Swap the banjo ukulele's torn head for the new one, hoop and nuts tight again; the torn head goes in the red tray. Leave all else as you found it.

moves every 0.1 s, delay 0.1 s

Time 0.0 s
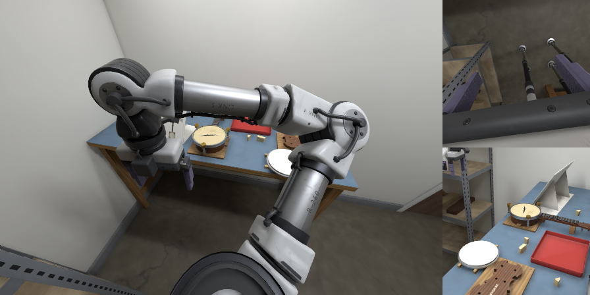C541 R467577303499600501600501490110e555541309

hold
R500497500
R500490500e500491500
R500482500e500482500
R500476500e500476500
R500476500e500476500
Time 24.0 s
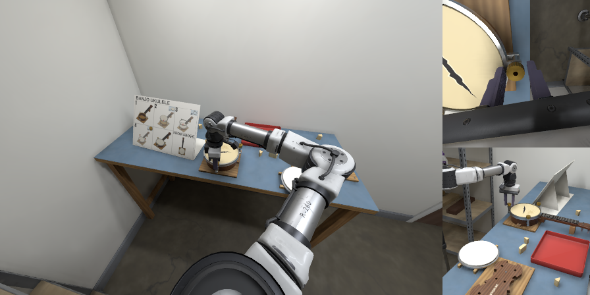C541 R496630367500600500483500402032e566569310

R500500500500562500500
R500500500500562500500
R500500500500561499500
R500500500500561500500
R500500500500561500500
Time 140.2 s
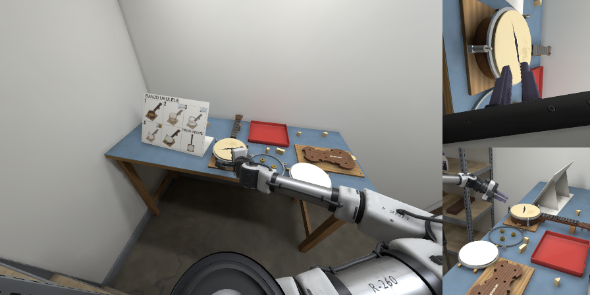C541 R516617371487547587490412546014e590566263

R503504498
hold
hold
hold
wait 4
R500506501506500501500
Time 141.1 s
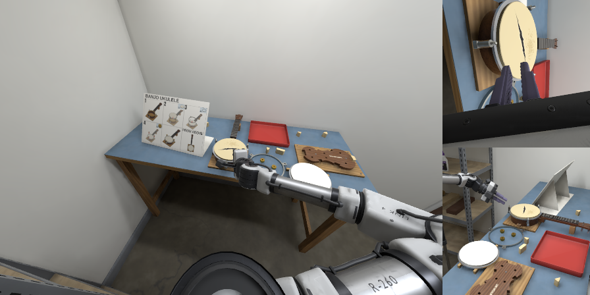C541 R517619370489550586494413549014e590566263

R500513501513500502500
R500520501520500503500
R500522502525500503500
R499521503525500503500
R498518504522500503500
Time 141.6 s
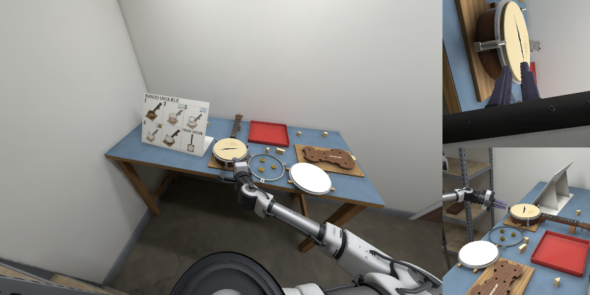C541 R517627371488522597497403522014e591597254

R499512506517500502500
R498507507512500501500
R499503505507500501500
hold
hold
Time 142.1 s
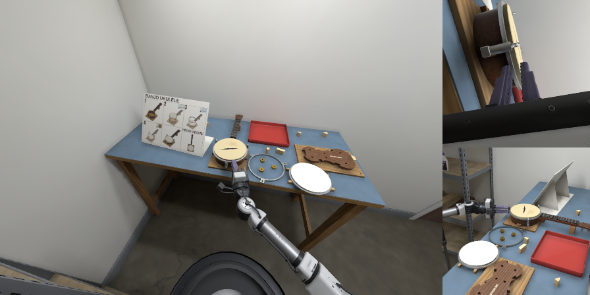C541 R517632373488500599500400500014e578629242

hold
R500504503
R500507506
R499506508
R499502508500499499500
R499500507
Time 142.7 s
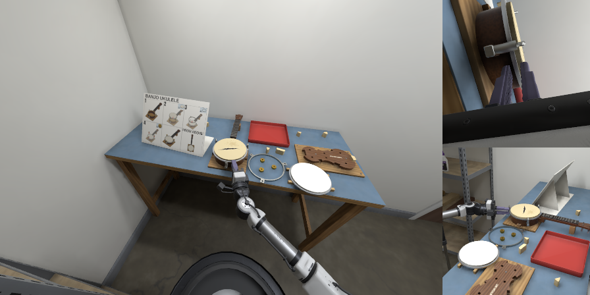C541 R517634375488500599500400500014e577631243

R500500505
R500500503
hold
hold
R500500501499500500486
hold
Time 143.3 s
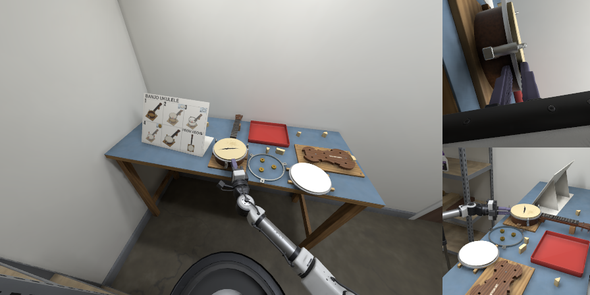C541 R516634377487500599499400500014e577631246

hold
hold
hold
hold
hold
hold
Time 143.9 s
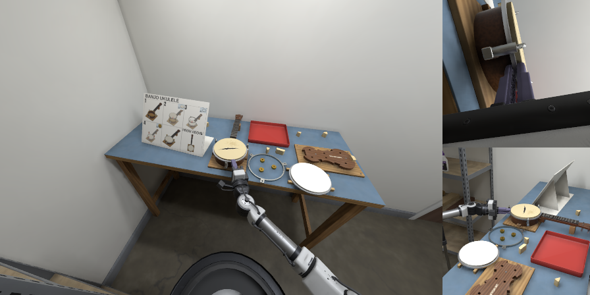C541 R516634377487501599499400500005e578630246

R500498501
R500495501
R500488500
R500484500
R499480501
R500479500
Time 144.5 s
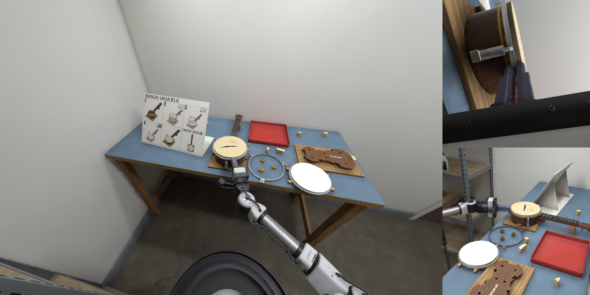C541 R517629377487501599499400501005e580627247

R499485500
R500494500
hold
hold
hold
R505489506500503500500
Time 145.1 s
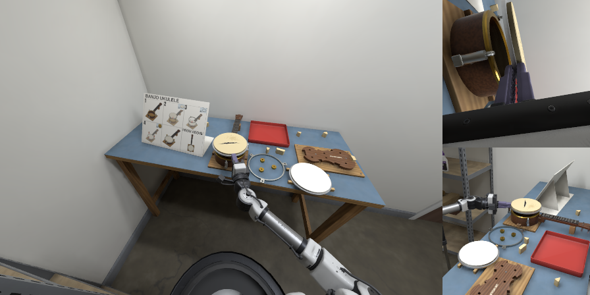C541 R516624377487501599499400501005e582623250

R511478513499506500500
R519470523497510500500
R526469532495513500500
R534475542493517500500e504465547
R540484548492520500500e497470551
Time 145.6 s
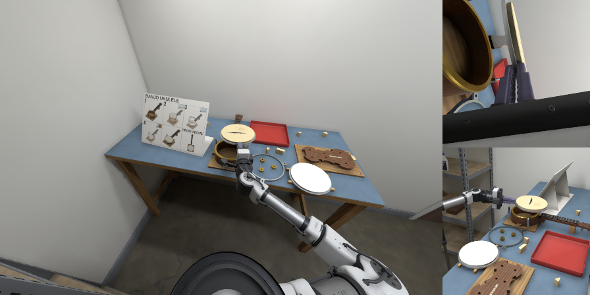C541 R525612388502506600500400506005e585613261

R544493551492522501500e489479552
R545499552492523502500e484486551
R545501553492523502500e479486552
R544502552492523503500e475486552
R544504551492523504500
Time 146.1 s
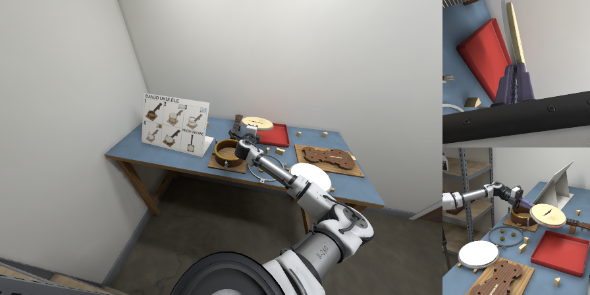C541 R548610415539521589509402519005e580602287

R543507550493522504500
R539512546494520504500
R534516540495518504500
R527519530496514503500
R519518520498510502500
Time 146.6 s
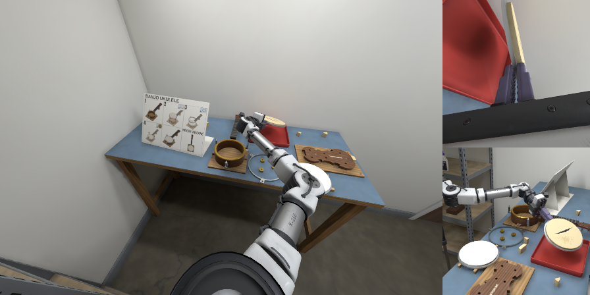C541 R567615438565535567525406525005e562597312

R510512510499505501500
R504505504
hold
hold
hold
hold
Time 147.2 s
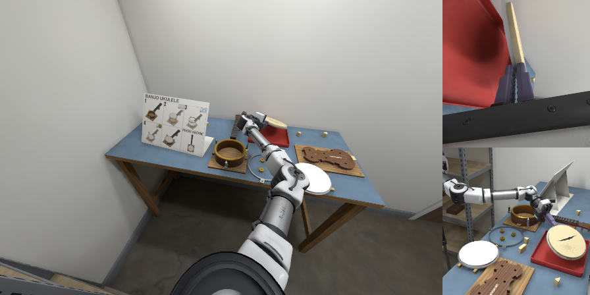C541 R571619442569537562528407525005e554597318

R500508500e500500500
R500516500
R500521500
R500520500
R500516500
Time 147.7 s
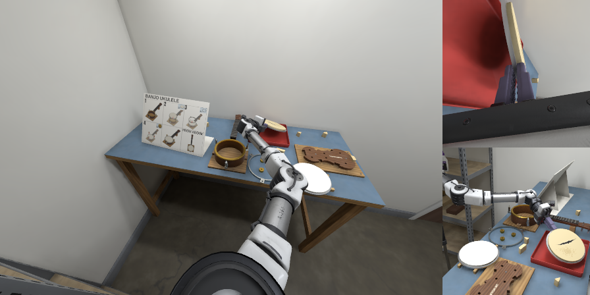C541 R571626442569537562528407525005e554599318

R500511500500500500529
R500505500
hold
hold
hold
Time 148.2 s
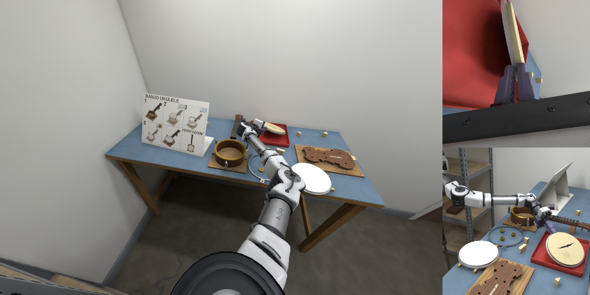C541 R571630442569537562528407525014e553601318

hold
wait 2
R500501500
R500505500498500502500
R500509500496500504500
R500511500494500506500
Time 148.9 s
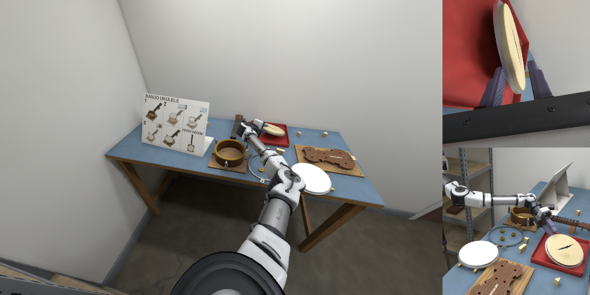C541 R571630442568538562529408526034e553601318

R500512500492500508500
R501513501491500510500
R501513501490500511500
R501513501489500512500
R500512501489500512500
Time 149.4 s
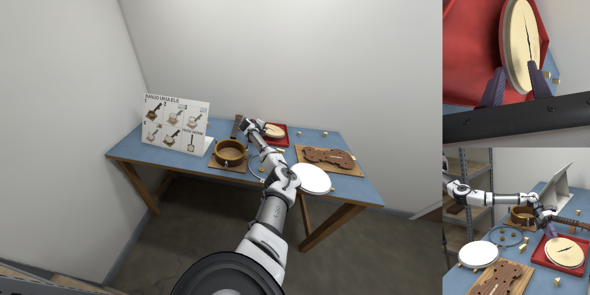C541 R572637442561556555542417538034e550600320

R501512501490500511500
R500511500492500509500
R498507499495500506500
R496502497
R494496494
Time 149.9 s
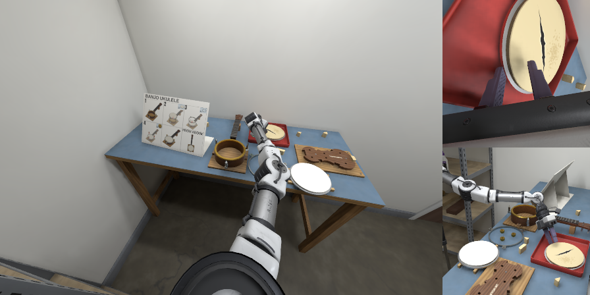C541 R571643442550574545555433550034e542597325

R494493493
R495494495
hold
hold
hold
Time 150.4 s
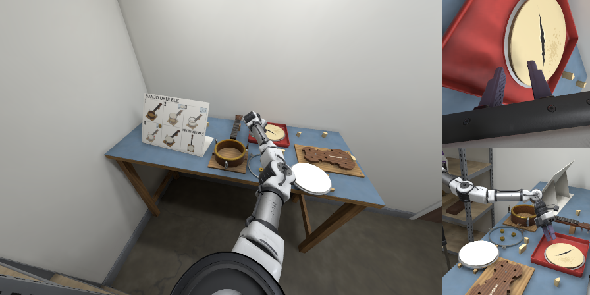C541 R569641440550574545555433550034e546597323

R496489495
R491478488e518492490
R491469475500499499500e531493482
R495468463
R504473450501500499500
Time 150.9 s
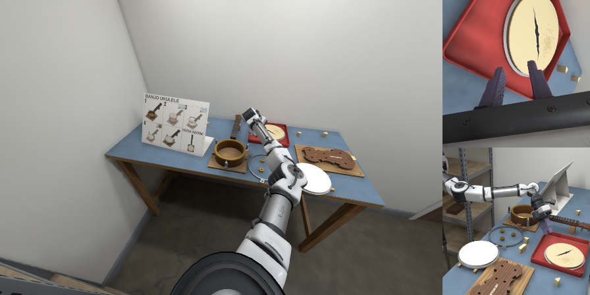C541 R566631433550574546554432550034e553595319

R510481442502500498480
R515488437503500497500e545511449
R515492436503500496500e540511446
R516495435504500495500e535513443
R515497435504499495500e529514441
